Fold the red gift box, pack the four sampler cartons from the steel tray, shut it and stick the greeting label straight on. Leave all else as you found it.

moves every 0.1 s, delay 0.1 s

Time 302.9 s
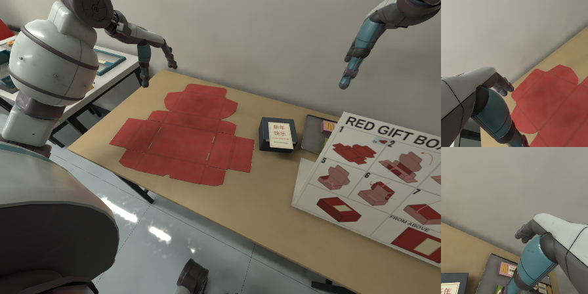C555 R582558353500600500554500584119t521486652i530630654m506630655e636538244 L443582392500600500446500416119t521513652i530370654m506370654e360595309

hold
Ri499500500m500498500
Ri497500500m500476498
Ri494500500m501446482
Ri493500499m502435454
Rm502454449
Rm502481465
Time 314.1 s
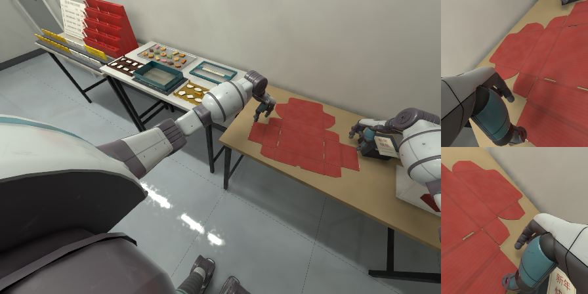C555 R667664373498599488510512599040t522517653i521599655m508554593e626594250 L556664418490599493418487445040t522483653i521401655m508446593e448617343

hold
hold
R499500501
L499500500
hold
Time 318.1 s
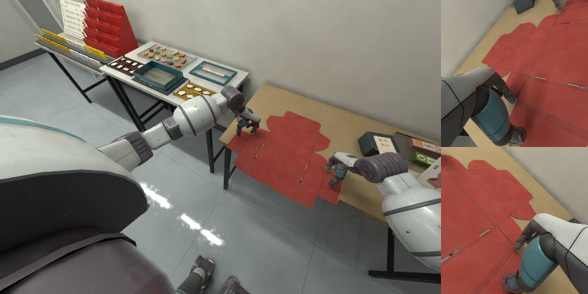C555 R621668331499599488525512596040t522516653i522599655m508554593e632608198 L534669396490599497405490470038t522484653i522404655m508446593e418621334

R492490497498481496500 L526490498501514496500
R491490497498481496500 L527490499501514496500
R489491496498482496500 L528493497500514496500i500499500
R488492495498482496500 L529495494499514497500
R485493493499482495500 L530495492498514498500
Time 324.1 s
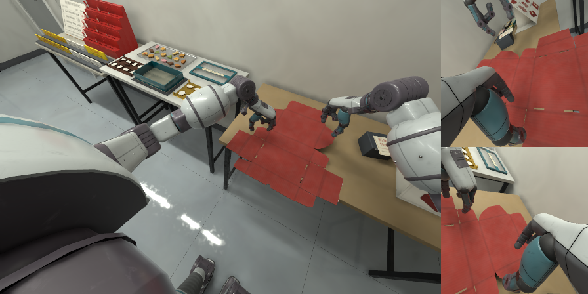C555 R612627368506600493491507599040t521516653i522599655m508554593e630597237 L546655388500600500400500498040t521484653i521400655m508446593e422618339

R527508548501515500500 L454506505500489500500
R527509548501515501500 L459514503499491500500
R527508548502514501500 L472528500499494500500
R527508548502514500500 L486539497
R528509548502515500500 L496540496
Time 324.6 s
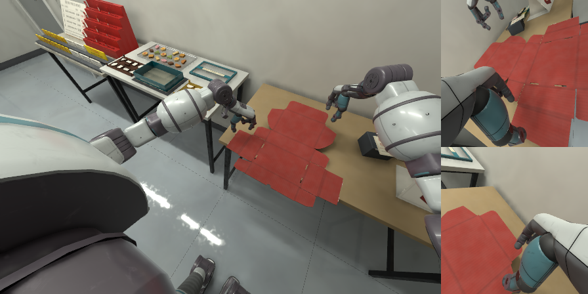C555 R626630392500600493516507598040t521516653i522599655m508554593e622593258 L525659391500600500402500482040t521484653i521400655m508446593e403617332

R527511547502514500500 L499531499
R521523537502511499500 L499524501
R513533525501508499500 L499521499
R507528512 L500514498
L499513498
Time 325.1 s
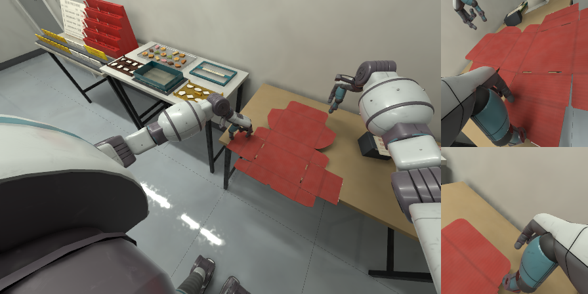C555 R638641413496600494537507593040t521516653i522599655m508554593e606584281 L524673391501600500402501481039t521483653i521401655m508446593e403621328

hold
Lt502500501
hold
Lt502500501
R501500503
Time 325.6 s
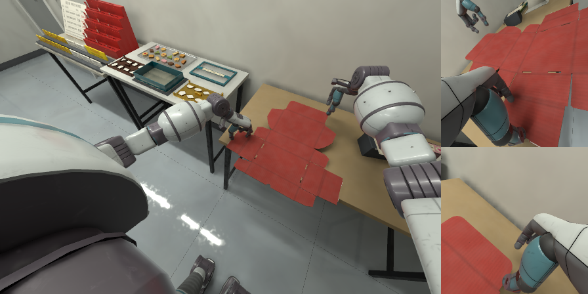C555 R638642414497600495538506592040t521516653i522599655m508554593e606585281 L524673391501600500402501481039t520483653i521401654m508446593e403621329

R501500504
Lt503501500
hold
Li501500500
Lt503501501
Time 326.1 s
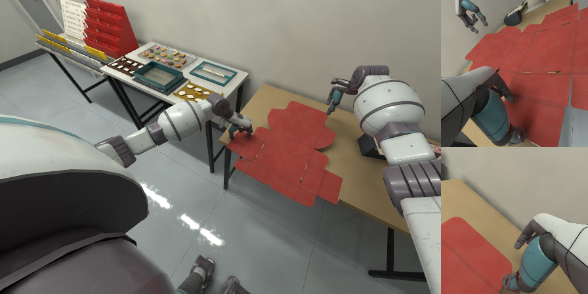C555 R638642414498600495538506593040t521516653i522599655m508554593e605584281 L524673391501600500402501481039t521483653i521401654m508446593e403621329

R501508501
R500521500 Lt503501501i501501501
R499533499
R499536499e496510499
R498527498e499509496
R496512494499498500500e504508492
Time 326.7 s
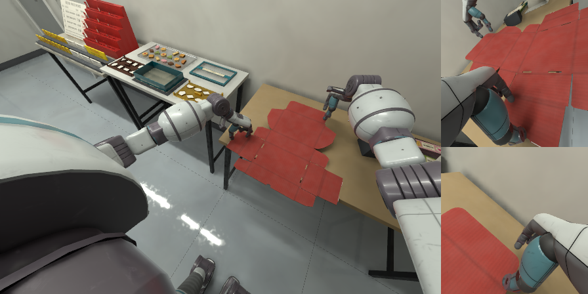C555 R638653413497600495538506592040t521516653i522599655m508554593e603587281 L524673391501600500402501481039t521483654i522401655m508446593e403621329

R495496492499496500500
R495487489498496500500 Lt503501500i499500500
R494483487498494501500
R493477486497490501500
R494470485496486501500
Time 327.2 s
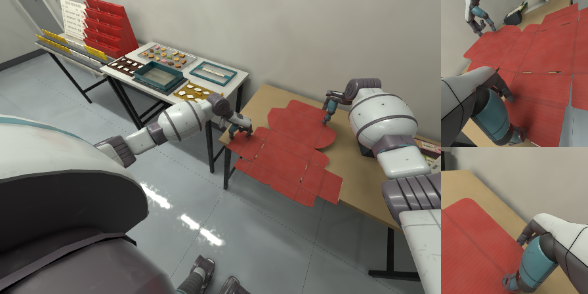C555 R635650407498600493530508595040t521516653i522600655m508554593e610591273 L524673391501600500402501482039t521483653i521401655m508446593e403621329

R494464483496483502500i500498500 Lt504501500
R493464482496482502500i500497500 Li500499500
R493468481496481501500
R493471482496480501500i500497500
R493472482497480501500i500497500e514488492
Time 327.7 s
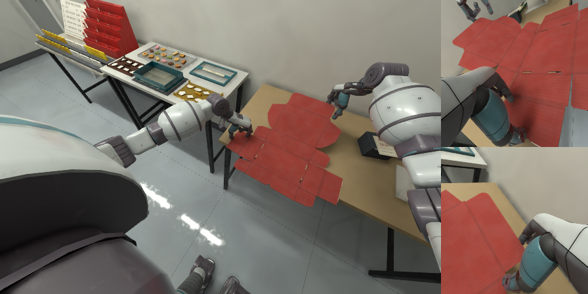C555 R631634398501599488504512599041t521516653i521600654m508554593e616588268 L524673391501600500402501482040t521483653i521401654m508446593e403621329

R491471479497480501500e515489489
R487470474498480501500e516493485
R484471470498481501500i501498500e516497482
R482473467498481501500
R481476467498480501500 Li500499500
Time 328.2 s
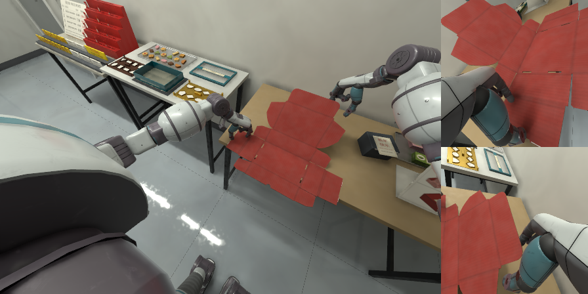C555 R625617383507599486467515593040t521516653i521599654m508554593e626585258 L524673391501600500402501482040t521483653i521401654m508446593e403621329

R479480466499480501500
R477485466499480502500 Lt504501501
R475489465498481502500
R472493465498481502500i500500501 Lt504500501
R468497465499480502500i500501501 Li500500501
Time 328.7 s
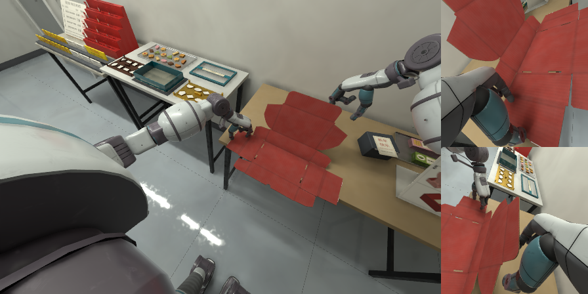C555 R614608367510599489439515578039t521516653i521598654m508554593e630586250 L524673391501600500402501482040t521483653i521401654m508446593e403621329

R465505467499482502500
R463513471499485501500e502512484
R463521476499489501500
R464527480499491501500i500501499
R467534486498494502500 Li500499500
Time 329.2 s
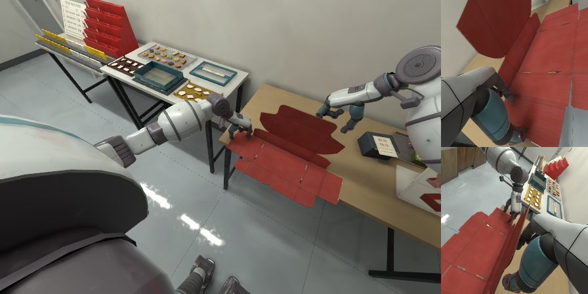C555 R597611351513599493419514558040t521516653i521598655m508554593e632592241 L524673391501600500402501482039t521483653i521401655m508446593e403621329

R472541493499497501500
R477547499
R481549503
R485549506499501500500
R488550509499502500500 Lt504501500
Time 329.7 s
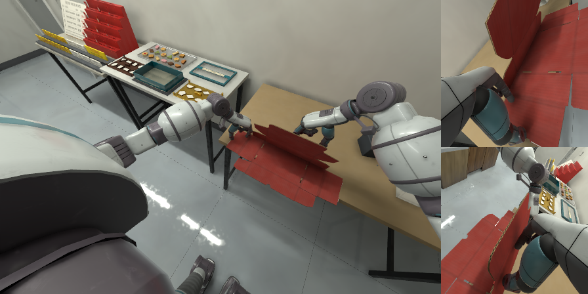C555 R582634347512599493416514553040t521516653i521599654m508554593e626605236 L524673391501600500402501482039t521483653i522401655m508446593e403621329

R492548512500503501500i501501500
R495544514501502501500
R499539514502501501500
R501535515502500502500
R502527512
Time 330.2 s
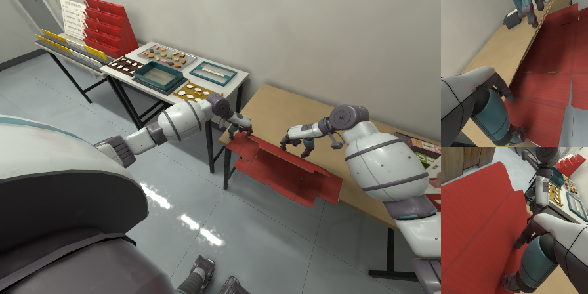C555 R579653352510599492418513556040t521516653i522599654m508554593e620612237 L524673391501600501402501482040t521483653i522401655m508446593e403621329

R501515507i500501501
Ri500502501
R501506501500500499500i500503501
Ri500504501
hold
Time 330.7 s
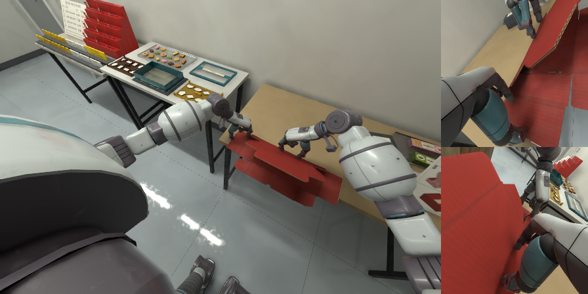C555 R579659356508600495418509556039t521516653i521597654m508554593e618614238 L524673391501600501402501482039t521483653i521401655m508446593e403621329

Ri501504500
Ri501504500
hold
hold
R500509503
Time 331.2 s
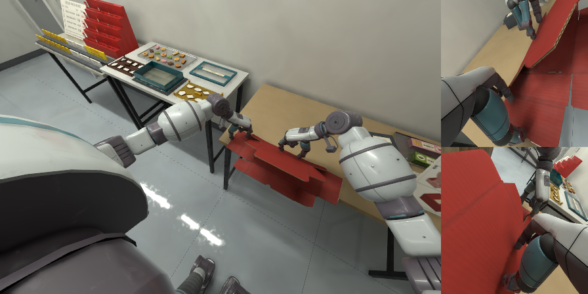C555 R579659356508600495418509556040t521516653i521598655m508554593e618614238 L524673391501600501402501482039t521483653i521401655m508446593e403621329

R500517507i501504500 Li499500500
R500505501498499498500
R503485489497500496500i499507501 Lt504502501
R505466482497500496500 Lt504502501
R506452480
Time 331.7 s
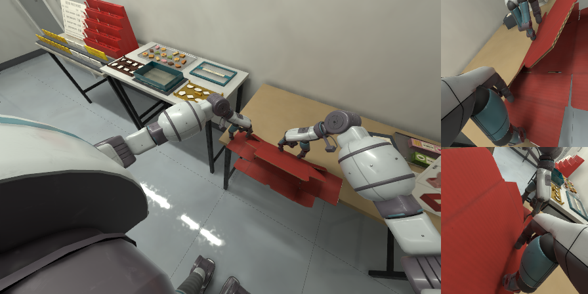C555 R579659354509599494418511556041t521516653i521602655m508554593e618613238 L524673391501600500402501482040t520484653i521401654m508446593e403621329

R509450482
R511451485i500498500e519478494 Li500498501
R516452489
R520452491i500497499 Lt504500500
R523455492i500497499 Li499498500
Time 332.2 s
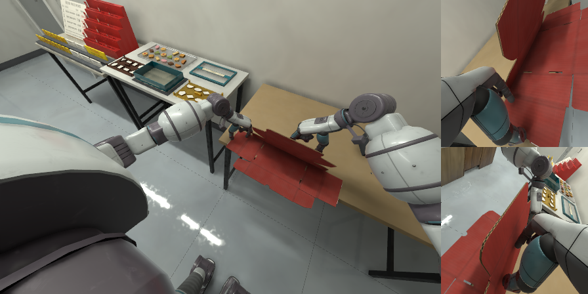C555 R584634345512599493418514556042t521516653i521602655m508554593e628604233 L524673391501600500402501482040t521484653i522402655m508446593e403621329

R526456493
R533461495i500499500
R541471497 Li499498500
R547478499
R548482499 Li499497500
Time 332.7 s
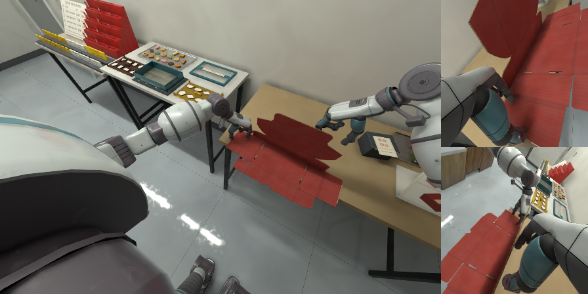C555 R601612341511599493418513555040t521516653i521600654m508554593e636592231 L524673391501600500402501482040t521484653i522401655m508446593e403621329

R538488486502500499500 L499506499t504505501i499493500
R521498468507500498500 L499495499t504509501i499488500
R499508457510499497500 L502487496501503501500t503514500i499483499
R483513456509499496500 L506482491503508501500t499513499i500486499
R471521462508499494500 L508484487504512501500t498510500i501492500
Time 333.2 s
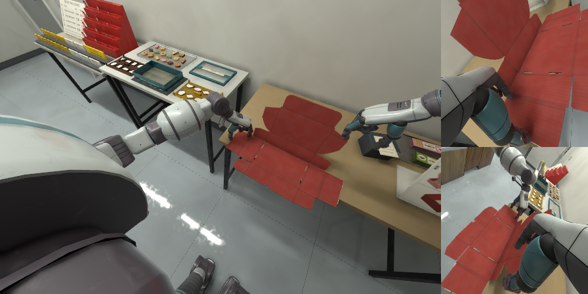C555 R611608327514599503418510556040t521516653i521599654m508554593e641592209 L524669389500600501401501485058t524494654i520387654m508446593e402619329

R467528470507500493500 L509490487504514501500t498509500i501494501
R464532479506501492500 L512493489504515500500t498509500i500496501
R463535485506502492500 L515496488504515500500t499509499i500493499
R463536487506502492500 L517498487503515499500t500508498i501493498
R463536487506502491500 L518499487503515499500
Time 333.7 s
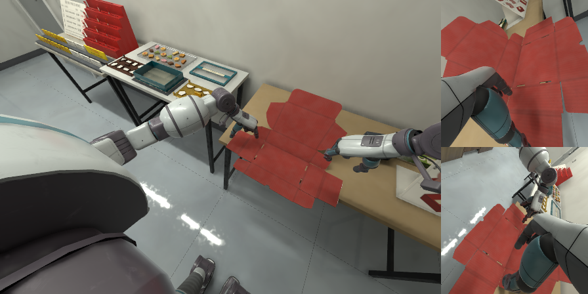C555 R595623316529595514421515559040t521516653i521599654m508554593e638599194 L531664383501600509400500510080t521510653i521375654m508446593e406618333

R462536488506502491500 L519501487503515499500i500497499
R461536488506502491500 L520502487503515499500t500501500
R462536488506503491500 L520502488503515499500
R462536488506503491500 L520502488504515499500
R462537488506502491500 L520503487504515499500
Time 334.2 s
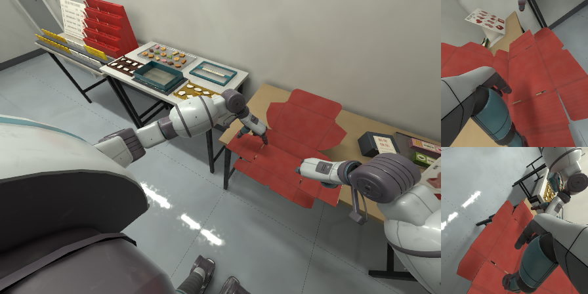C555 R577640310545587522427521565040t521516653i521599654m508554593e628613190 L541664377507599515407501536085t521514652i522372653m508446593e414618336

R462537488506502490500 L520505487503515499500
R466540489506502490500 L519511489502512500500
R470542491506502491500 L516520491501509500500
R478547493505502492500 L509525495500505500500
R485550495504502492500 L504522498
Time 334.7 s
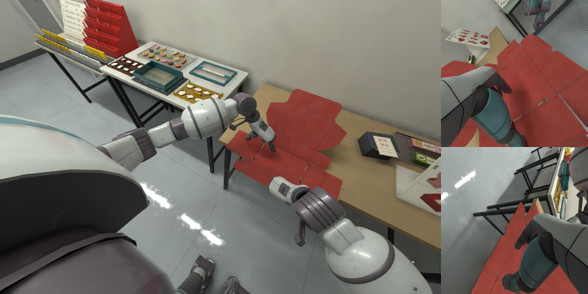C555 R560659306559576528434526570040t521516653i521599654m508554593e613628186 L550669372511598517417500555085t521514652i521372653m508446593e423621336

R491552496503501493500 L501519500500501500500
R493552497503501493500 L500520499
R496539498502501495500e487509492 L500515499
R499521499 L499515499i501499500
Li502498500
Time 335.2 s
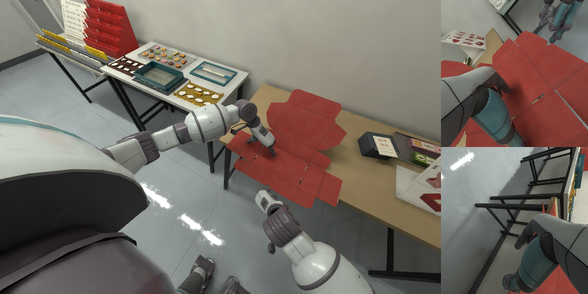C555 R557680305567568529439529573040t521516653i521599654m508554593e605635182 L551675372513598517417501556086t520515651i520372653m508446593e424622336

Lt502498501i503498500
hold
Lt503498501i504498500
Lt503498501i504498500
R502501502 L500514501500500501500t504498501i505498500
hold
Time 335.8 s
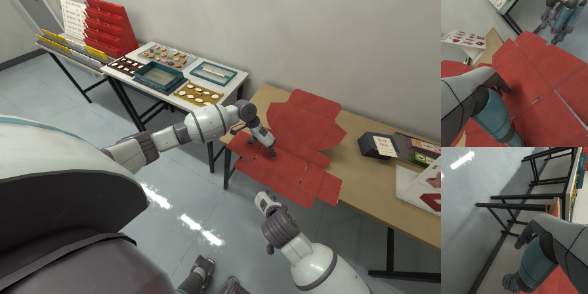C555 R557681305568568529439529573040t521516653i521599654m508554593e605634182 L551675372513598517417501556086t520515651i520371653m508446593e424622336

hold
Lt504498501
Li504498500
R503500505 Lt505497501i505498500
R508499516500501500500
R512495524500502500500
R511485521501501501500
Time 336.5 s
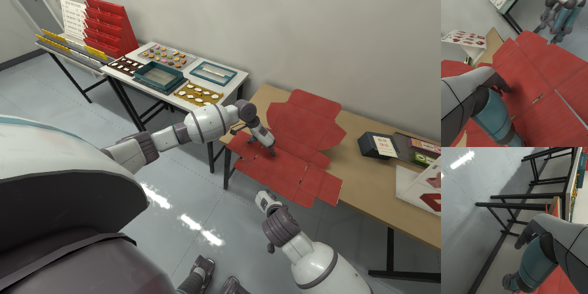C555 R558681307568568529439529574040t521516653i521599654m508554593e605634183 L551674373513598518417500556086t521514651i521370653m508446593e424622336

R509476513502498501500
R507471507502496502500
R509469508502496503500
R511469513500497505500t500501500 Li504499500
R514471517499497507500t500502500i499498500
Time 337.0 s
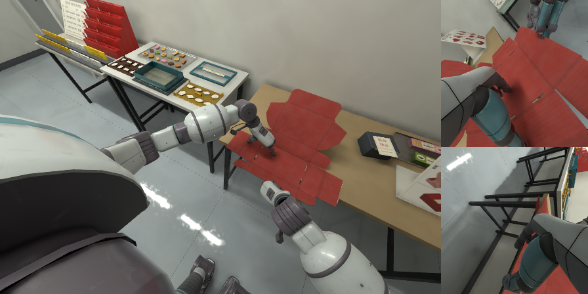C555 R562670313565568533436526572041t521516653i522601655m508554593e610631187 L551674373512598518417500556086t521514651i522370653m508446593e424622336

R517475522497498509500t500507500i499493500m500500498 Lt504496501
R520482525495498511500t501511499i500488499m500499496 Li503500500
R522490529493499513500t500498500i498500500m500500501 Lt504496501
R524496530492499514500m500500502 Li504501501
R525502530490499515500i497508500
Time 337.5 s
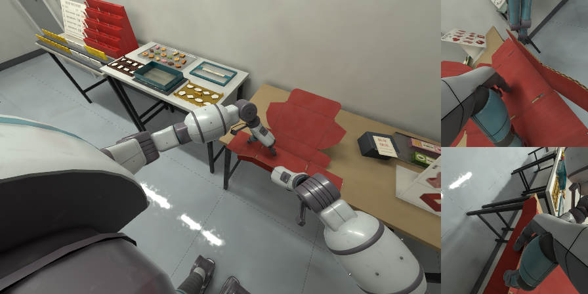C555 R570660324550582529429520567032t522521653i523593654m508554592e621621199 L551674373512598518417500555087t522514651i521369652m508446593e424622336

R523507529490499514500i498508500 Li505502502
R520511527490500513500i498507500 Lt504495501
R514511519493500510500i498506500 L500513498500501503500i505503501
R504502505499500504500 L502509496502499509500
R497496494504501498500i498506500 L504505494505498514500
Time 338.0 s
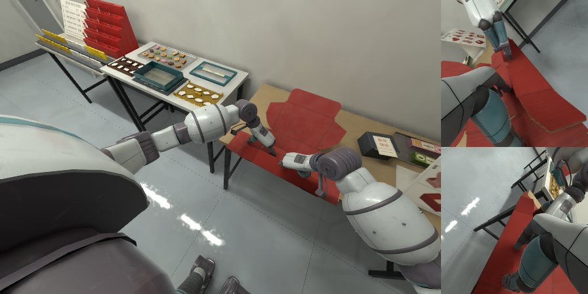C555 R578663334531594517423514563039t521517653i522598654m508554593e624617207 L551674372511598519417498555084t523512652i521370652m508446593e425622336

R497496493 L505501493508497519500t501499500
L505501493508496521500t497503500
L505502493507493521500t497504500
R501502503500500500500i499500500 L504504493506491520500t497503500i506497500
Ri500499500 L504505493506489520500i506495499
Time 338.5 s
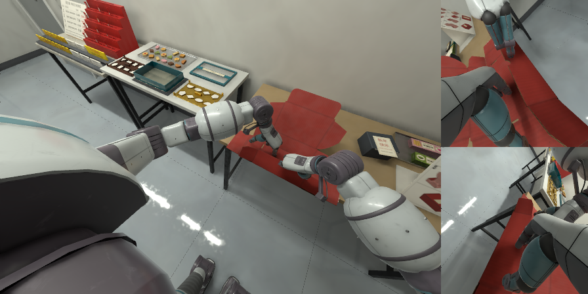C555 R576661332534592520424514564042t521516653i520603654m508554593e624618204 L553670370488596527415476548082t523513652i521376654m508446593e433619341

R501502502 L504505493506488520500i505494499
Ri500499500 L504506492505487520500i505493498
L504507492504487519500i505491498
Ri501499500 L502509493502485516500i504490497
Ri501498500 L500511493501483512500i504489497
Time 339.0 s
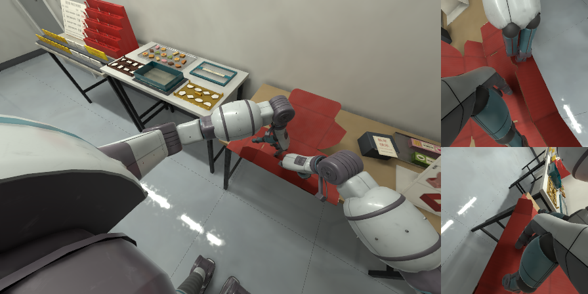C555 R576661332534592521424513564041t521516653i521601654m508554593e624618204 L555666366461588526416454528082t522514652i523376655m508446593e447618343

L498512493500482509500i504486496
Ri500498500 L498512493499482507500i503485495
L497513493498481507500i503484494
Ri500498500 L498513493498481507500i503483494
L499513493498481507500i502482493
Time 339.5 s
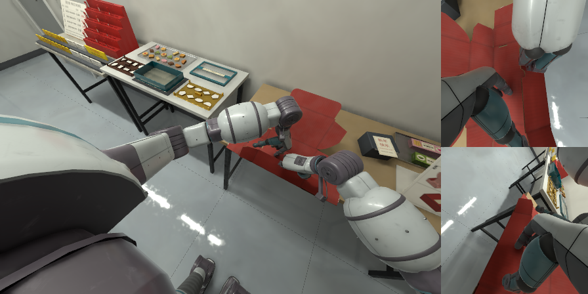C555 R576661332534592521424513564040t521516653i521600654m508554593e625618204 L555665362450586510414449503082t522514652i523377655m508446593e452620340

R502502501 L499513493498482506500i502481493
R500501497499500501500 L499513494497484505500i502480492
R498500494498499502500i500498501 L499514495498486503500i502479492
R497499493497499503500 L499514495498486503500i502478491
R497499493497499503500 L498514494498486503500i502477490
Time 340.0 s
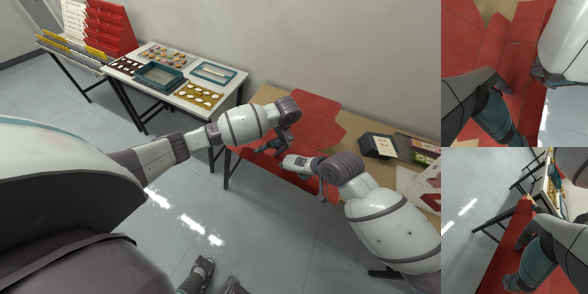C555 R576661330532592520424513563039t521516653i521598655m508554593e625617203 L555665359450586491416450480082t522514652i523376655m508446593e452624337

R497500493497499503500 L499515495497486502500i501477490
R497500494i500501499 L498516495498487501500i501477490
R499500497 L496518493501488497500i501477490
R500501500499500501500 L494521492505489493500
L492522491506490490500i501484494
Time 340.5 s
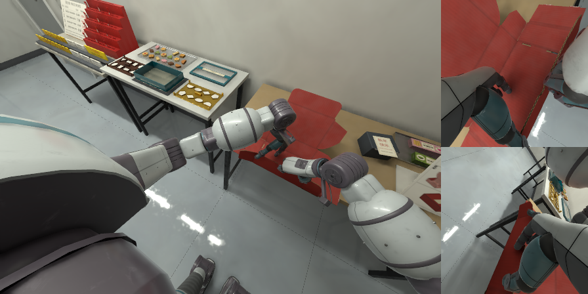C555 R573660326529594518422512562039t521516653i522598654m508554593e626616202 L554667355464591481419459459087t522514652i522367650m508446593e443631329

Ri499502500 L493521492505492492500i501492497
L495516495502495498500i501503502
Li500510505
Li500516507
Li500520507
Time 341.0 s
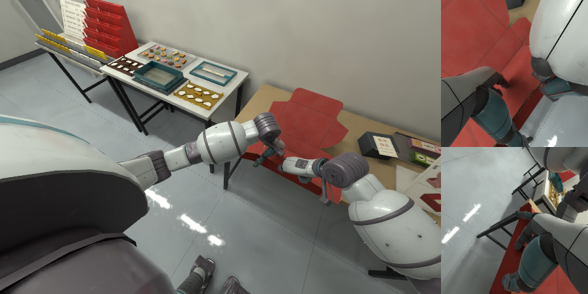C555 R573659326528594517422512561040t521516653i521599654m508554593e626616202 L553670353479597487418475449092t521514652i523358647m508446593e434635323

Li500522508
L496510499497499505500i500524508
Li500526508
L495511498
hold
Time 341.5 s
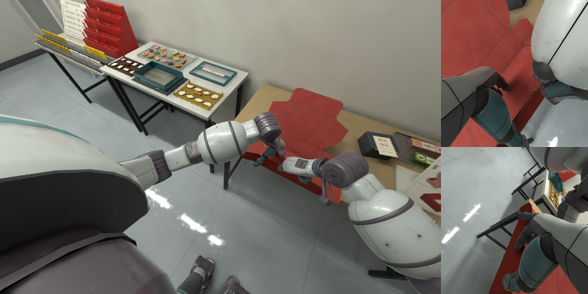C555 R573660326528594517422512561040t521516653i521599654m508554593e625616202 L554670353480597487418476448087t521514652i522368652m508446593e434634323

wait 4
Ri500500501
hold
hold
hold
Li502518504
Ri500500499
hold
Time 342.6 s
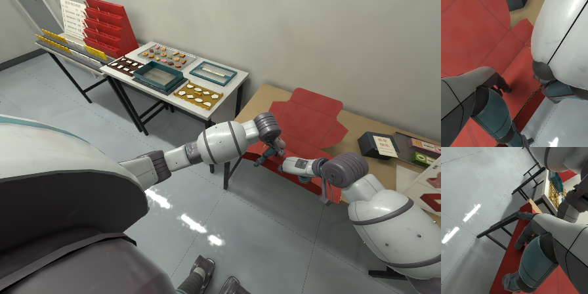C555 R573660326528594517422512561040t521517653i521599655m508554593e625616202 L554670353480597488418477448085t521514652i522370652m508446593e434635323

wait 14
Li501516504
Ri500499500
hold
hold
hold
hold
Ri499500500
hold
hold
hold
hold
hold
hold
hold
hold
hold
hold
hold
hold
R503504487497498504500 L497513501496502506500
